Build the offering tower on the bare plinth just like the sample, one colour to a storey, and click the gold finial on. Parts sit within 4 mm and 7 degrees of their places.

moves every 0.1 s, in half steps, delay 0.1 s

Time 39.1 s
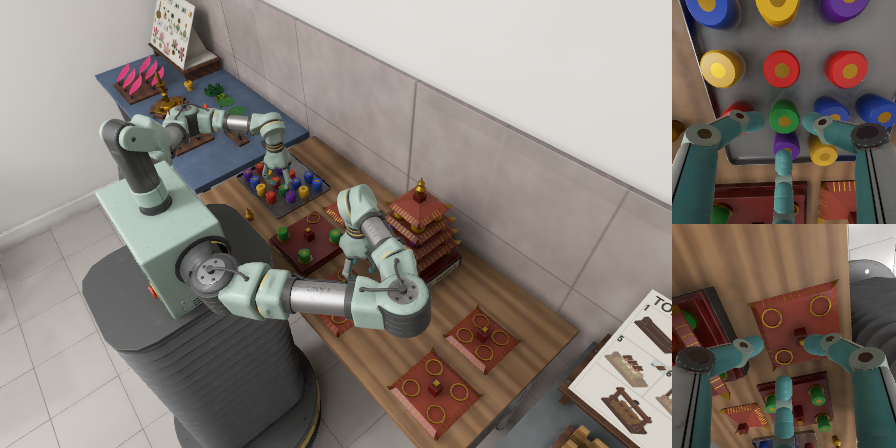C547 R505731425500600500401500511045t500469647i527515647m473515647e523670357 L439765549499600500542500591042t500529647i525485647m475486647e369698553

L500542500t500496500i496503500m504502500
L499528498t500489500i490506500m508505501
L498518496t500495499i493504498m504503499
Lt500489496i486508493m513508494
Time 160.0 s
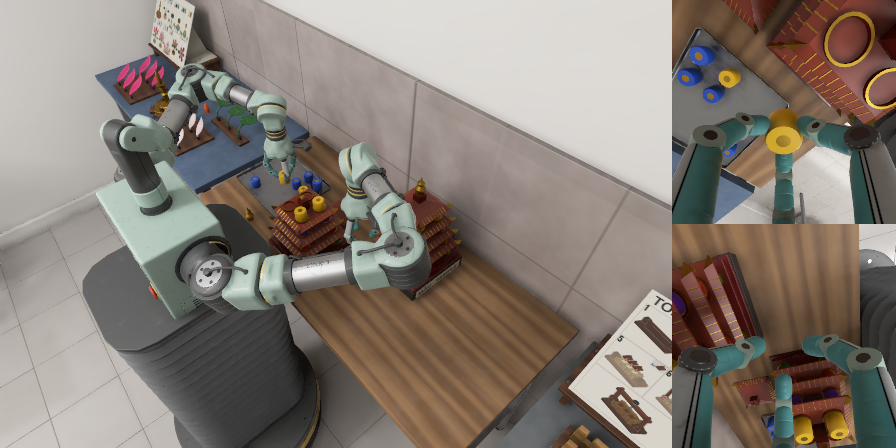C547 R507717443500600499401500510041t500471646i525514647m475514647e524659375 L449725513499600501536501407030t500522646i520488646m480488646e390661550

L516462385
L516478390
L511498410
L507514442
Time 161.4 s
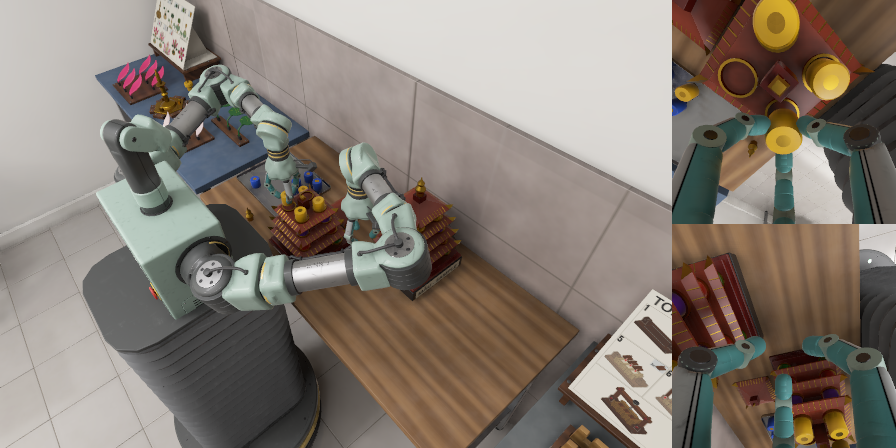C547 R507717443500600500401500510041t500471646i525514647m475514647e524659375 L453723490499600500536500407030t500522646i520488646m480488646e407661543

hold
hold
hold
L500506500
L502516499
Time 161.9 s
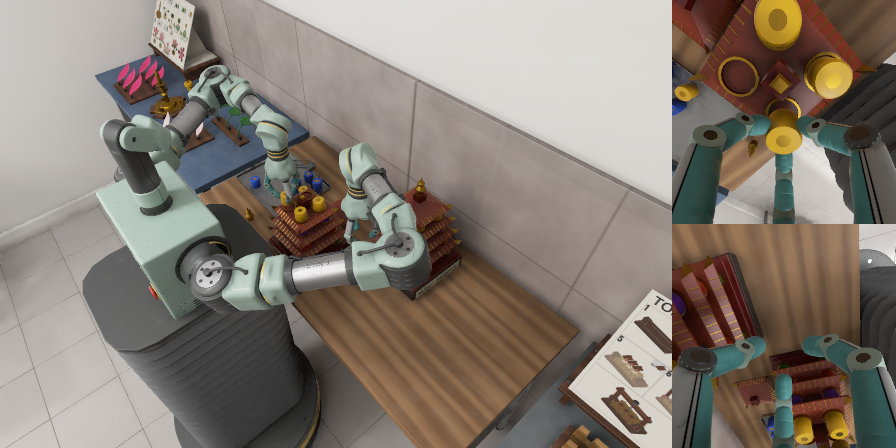C547 R507717443500600500401500510041t500471646i525514647m475514647e524659375 L453724490500600500536500407030t500522646i520488646m480488646e407661543

L500522500
L499520498
L497516499
L497512499
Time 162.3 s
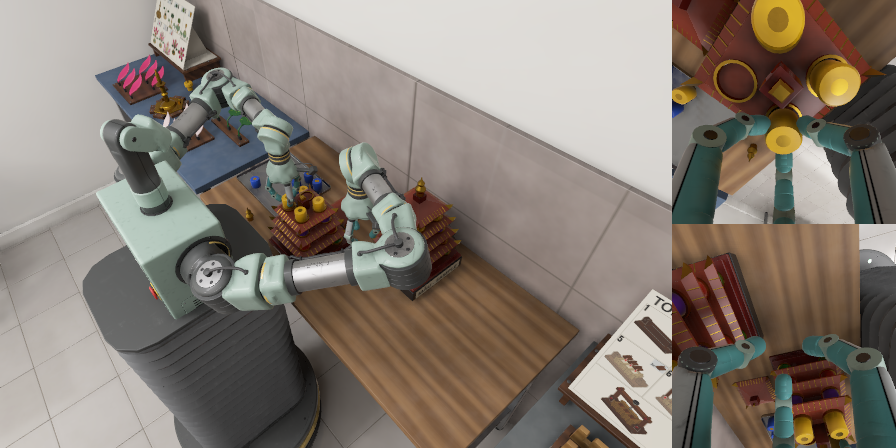C547 R507717443500600500401500510041t500471646i525514647m475514647e524659375 L453728490499600500536500407030t500522646i520488646m480488646e408664543

L497508499
hold
hold
L497498499t500486494i482510492m518510491
Lt500495498i494503498m506504498
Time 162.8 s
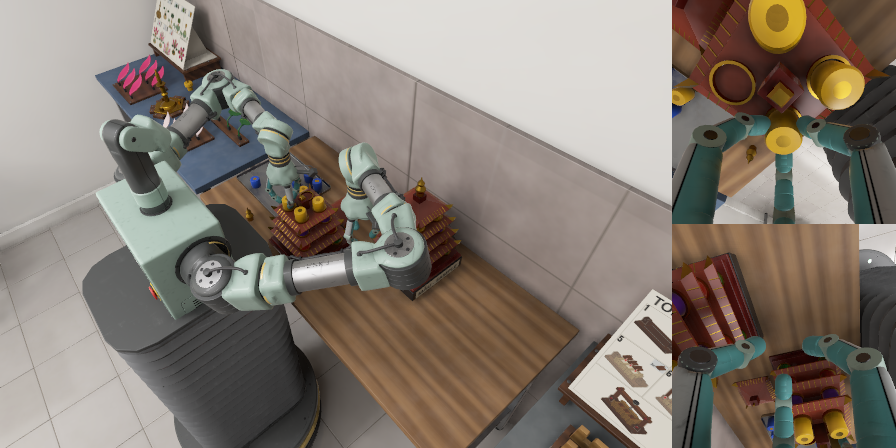C547 R507717443500600500401500510041t500471646i525514647m475514647e524659375 L453728490500600500536500407031t500523646i520488646m479488646e408664543

Lt500501500i501500500m499500500
L498494501t500502500i502499500m498499500
L497478499t500503500i503499500m498499500
L499456503t500503500i502499500m498499500
L500432518e484464500
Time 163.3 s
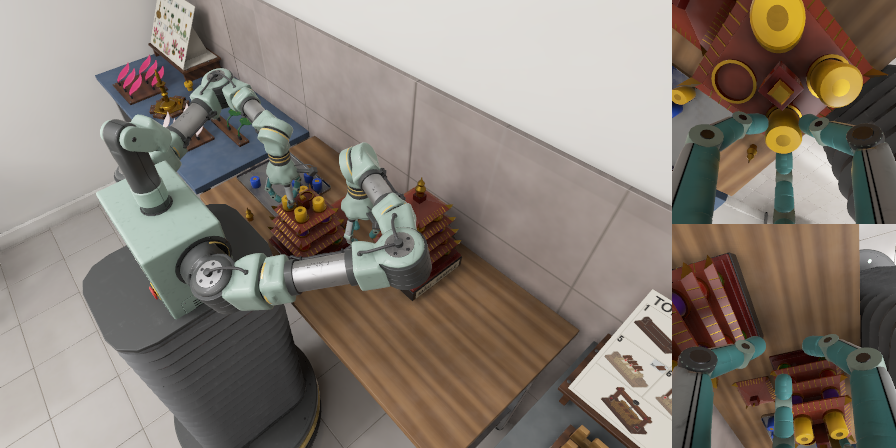C547 R507717443500600500401500510041t500471646i525514647m475514647e524659375 L453724490500600500536500407037t500526646i523487646m477487646e408662543

L501424540500496500500t500502500i501499500
L502456572500492500500i501499500m499499500
L504502597500486500500t500502500i501499500m499499500
L505546611500484500500m499499500
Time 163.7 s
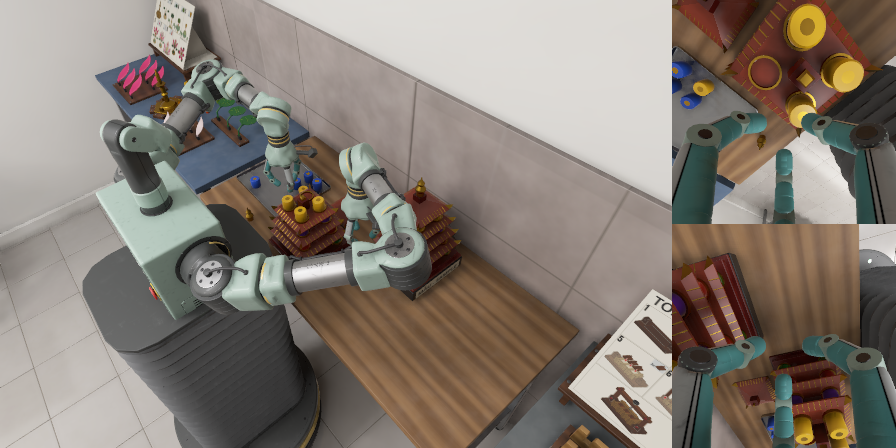C547 R507717443500600500401500510041t500471646i525514647m475514647e524659375 L454718501500600499539500408040t500528646i524486646m476486647e400658546

L506566613500482500500i501500500
L506574608502482499500
L506574605502482499500
L506574604502482499500
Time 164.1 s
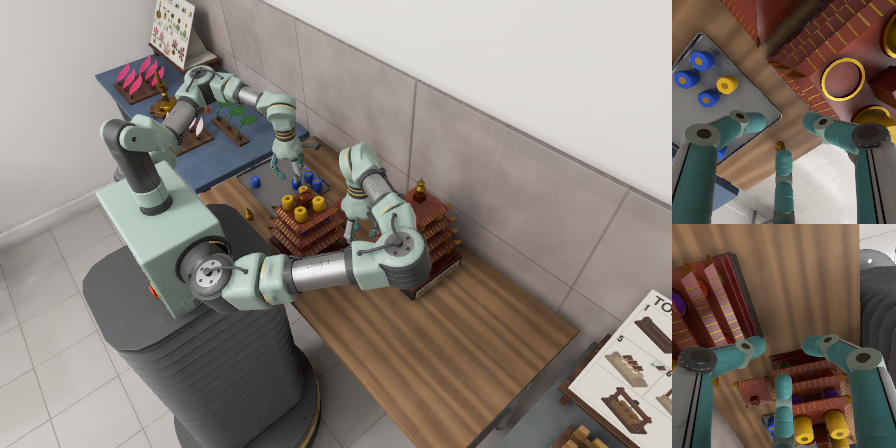C547 R507717444500600499401500510041t500471646i525514647m475514647e524659375 L456730521499600499549499413041t500529646i525486646m475486647e392666550

L506576604502482499500
L504582597502484499500
L505588590502484499500
L504594571502484499500
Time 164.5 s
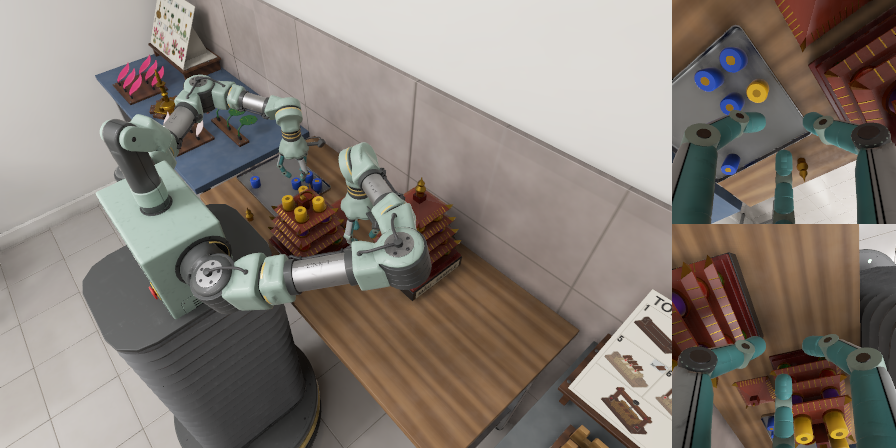C547 R507717443500600500401500510041t500471646i525514647m475514647e524659375 L457745539499600499558500419041t500529646i525486646m475486647e389674552

L502592551502484499500
L500578530502488499500
L500556513502492499500
L499530503
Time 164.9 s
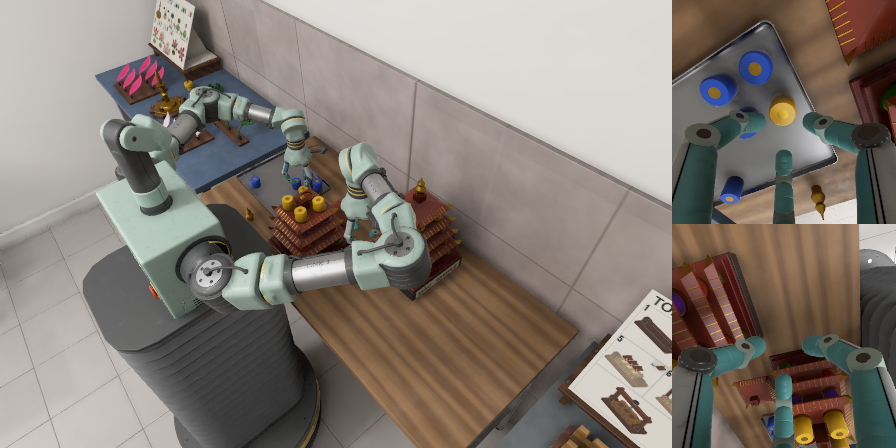C547 R507717444500600499401500510041t500471646i525514647m475514647e524659375 L457760546499600500564500424041t500529646i525486646m475486647e389683552

hold
hold
hold
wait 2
L499496498
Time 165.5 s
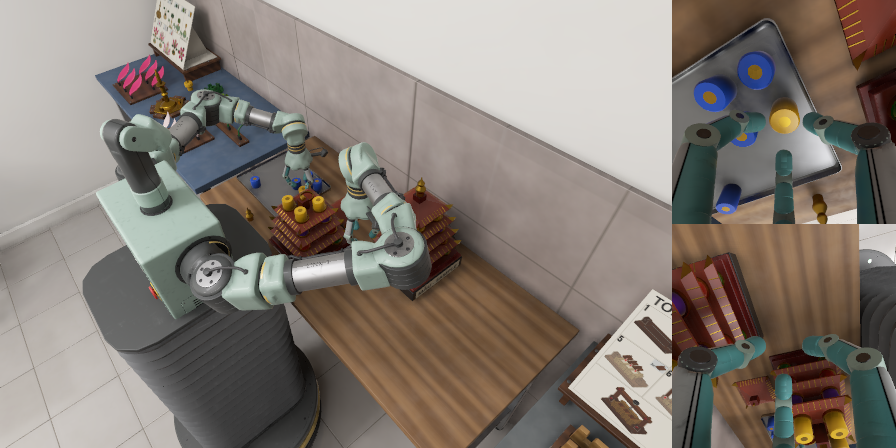C547 R507717443500600500401500510041t500471646i525514647m475514647e524659375 L457761546500600500565500424041t500529646i525486646m475486647e389684552

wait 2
L498514496
L498532496
L498544496
L499540498t500497500i497502500m503502500
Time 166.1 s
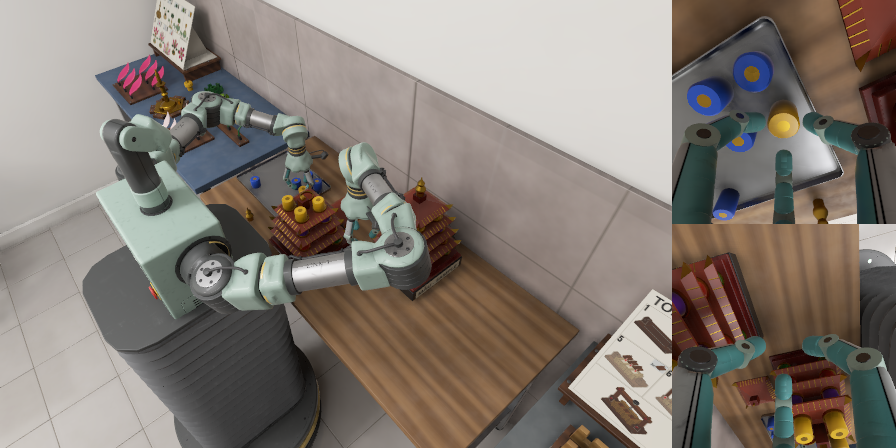C547 R507717443500600500401500510041t500471646i525514647m475514647e524659375 L457766546500600500565500424041t500529646i525486646m475486647e390687551

L499526498t500489500i490505500m510506500
L496514497t500496500i497501500m503502500
Lt500495498i492504497m508505497
Lt500489495i485509492m516509491
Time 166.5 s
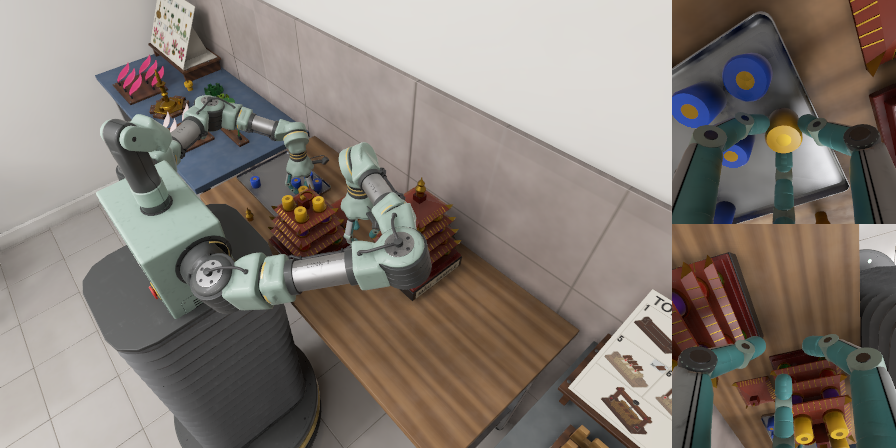C547 R507717443500600500401500510041t500471646i525514647m475514647e524659375 L457770546500600500565500424033t500524646i521488647m479488647e390689551

Lt500482491i477514486m524514486
hold
hold
L499478498i478512488
L499454498
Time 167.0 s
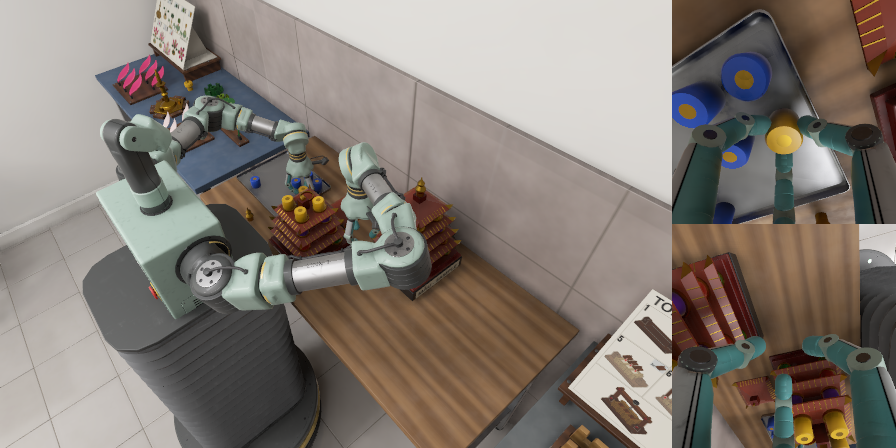C547 R507717443500600500401500510041t500471646i525514647m475514647e524659375 L457770546500600500565500424030t500523645i520489645m480489646e390689551

L501420493
L500396484
L504382466
L508382448
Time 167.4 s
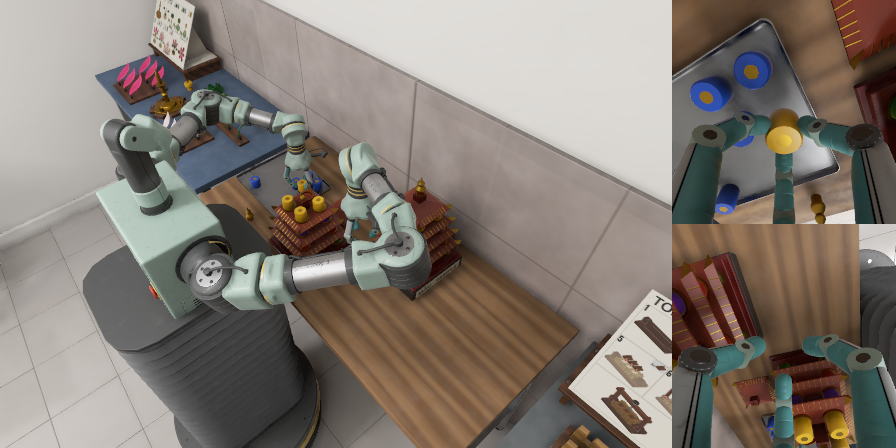C547 R507717444500600499401500510041t500471646i525514647m475514647e524659375 L458756544500600500565500424030t500523645i520489645m480489646e389680552

L514388429
L516394419
L516398412
L514402408
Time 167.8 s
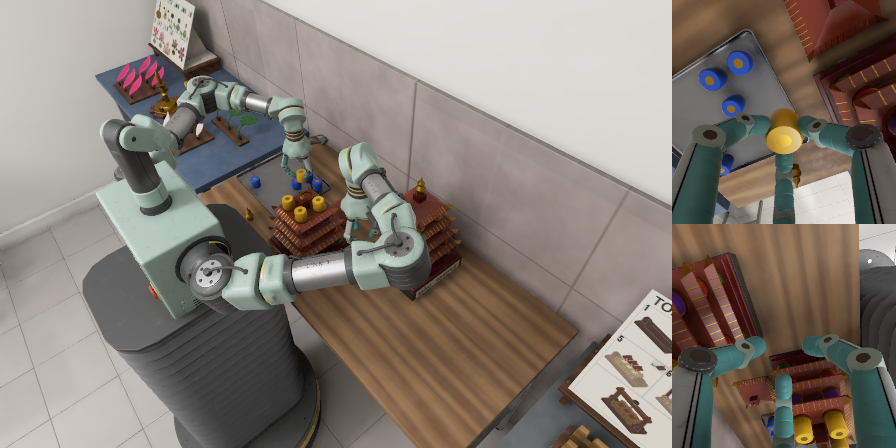C547 R507717443500600499401500510041t500471646i525514647m475514647e524659375 L460737532500600500565500424030t500523645i520489645m480489646e393669550

L514402408
L514404408
L516410403
L517428400
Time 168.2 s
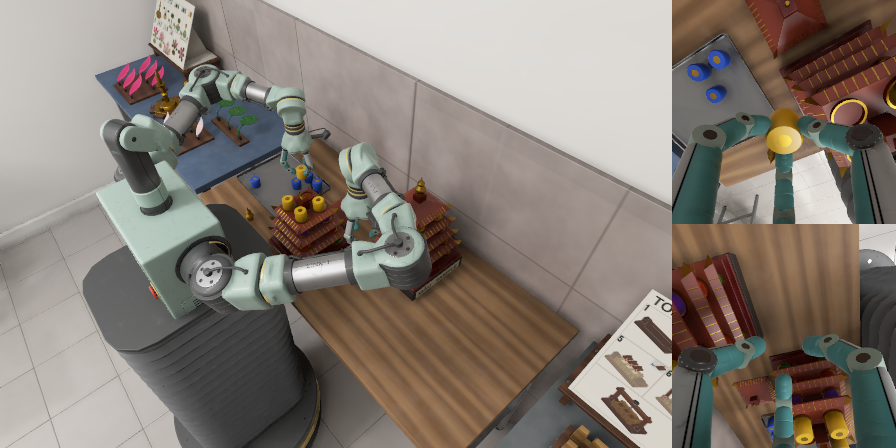C547 R507717443500600499401500510041t500471646i525514647m475514647e524659375 L463720516500600500565500424030t500523645i520489645m480489646e401659545

L514478411
L511530431
L503558460
L500552484
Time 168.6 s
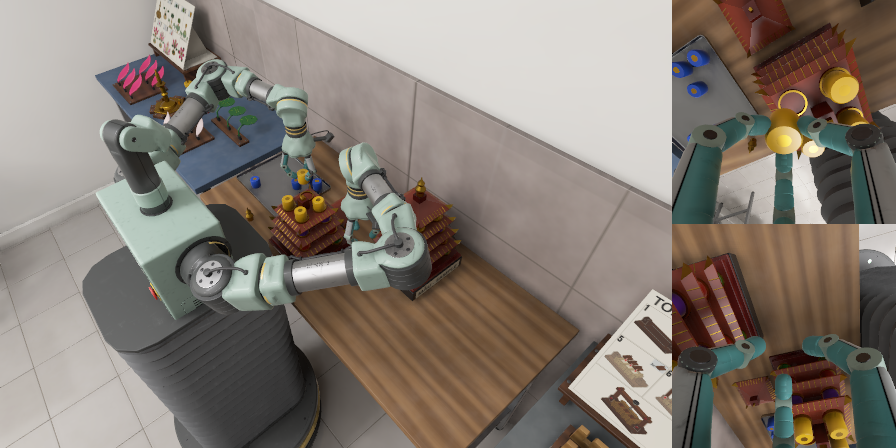C547 R507717443500600500401500510041t500471646i525514647m475514647e524659375 L466718501500600500565501424030t500523645i520489645m480489646e409659542

L496530497
hold
hold
hold
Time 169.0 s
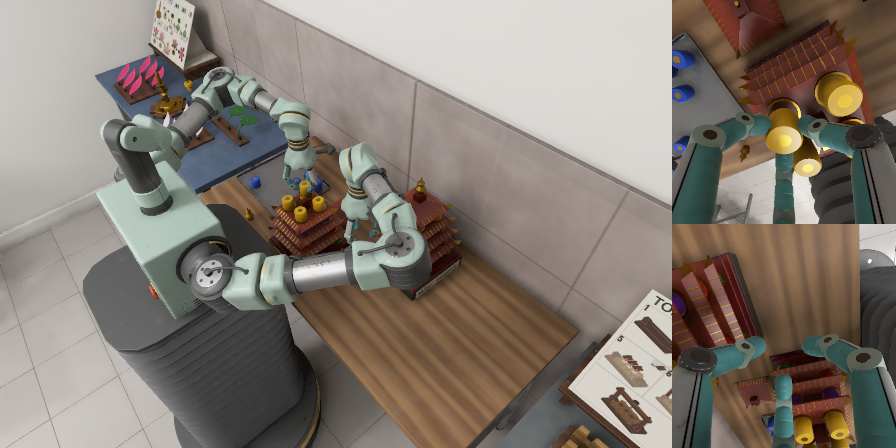C547 R507717443500600499401500510041t500471646i525514647m475514647e524659375 L466723500500600500565500424030t500523645i520489645m480489646e410662542

hold
L498508501
L498516501
L498522501
